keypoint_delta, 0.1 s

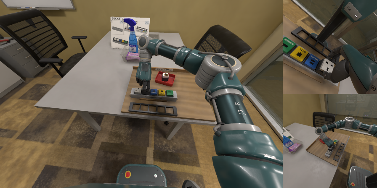R 28 390 386, -1 100 -1, -10 -1 -100, 35, tips 15 20 124, 23 70 126, 6 70 125, -10 43 56, -22 42 51. Camera 491, 0 76 65, 100 0 0

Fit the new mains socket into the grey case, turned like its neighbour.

R501505500498500485501500515t500512498i499493499m500494499r500500500l500500500
